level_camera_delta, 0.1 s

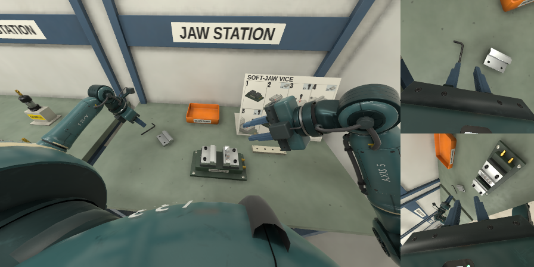R 144 268 269, -53 70 48, 43 71 -56, 31. L -289 432 489, 27 91 31, 77 -1 -64, 32. Base. Head 20 46. Camera 521, 0 72 69, 100 0 0

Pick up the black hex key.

R500500500500500500500 L495523508500498502500
